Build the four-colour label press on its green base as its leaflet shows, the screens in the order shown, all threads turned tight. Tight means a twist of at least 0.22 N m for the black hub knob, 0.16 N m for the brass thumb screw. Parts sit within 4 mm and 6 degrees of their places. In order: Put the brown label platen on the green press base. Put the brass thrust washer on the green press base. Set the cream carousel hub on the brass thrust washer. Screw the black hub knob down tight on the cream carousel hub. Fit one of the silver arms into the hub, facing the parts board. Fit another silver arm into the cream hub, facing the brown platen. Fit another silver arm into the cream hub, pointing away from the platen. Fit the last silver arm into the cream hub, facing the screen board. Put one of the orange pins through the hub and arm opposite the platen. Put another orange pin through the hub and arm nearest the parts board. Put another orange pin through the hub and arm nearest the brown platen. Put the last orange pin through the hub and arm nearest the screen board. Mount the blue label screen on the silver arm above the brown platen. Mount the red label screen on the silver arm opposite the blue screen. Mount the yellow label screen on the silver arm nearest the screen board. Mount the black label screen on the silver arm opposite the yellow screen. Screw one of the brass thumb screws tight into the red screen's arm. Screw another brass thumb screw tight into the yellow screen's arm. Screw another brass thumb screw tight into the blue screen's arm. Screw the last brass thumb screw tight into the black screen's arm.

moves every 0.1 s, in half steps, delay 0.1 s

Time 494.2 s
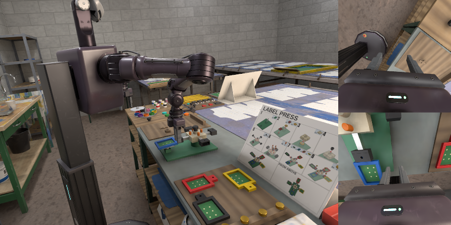C517 R503616497497600499532500405024e524520432 L419593599500600500570500571070e350501608

R544528401497498508500
R543530403497498508500
R541534403497498510500
R541536409497500508500
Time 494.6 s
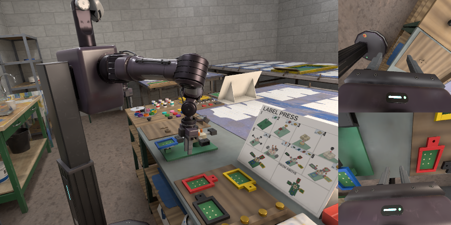C517 R513622474490599497532500405027e514519412 L419593599500600500570500571070e350501608

R535536418497500506500
R527532437497498504500
R517524460498498502500
R507514481500500502500
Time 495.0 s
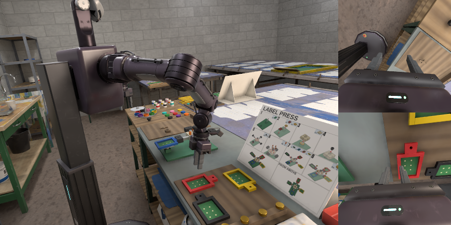C517 R521630457484599495533500406027e508518405 L419593599500600500570500571070e350501608

hold
R498500498
hold
hold
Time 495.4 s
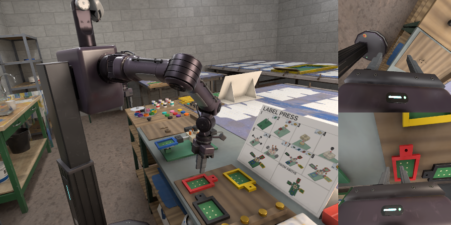C517 R522632454483598495533500406027e508518405 L419593599500600500570500571070e350501608

hold
hold
R498498502
R496498503
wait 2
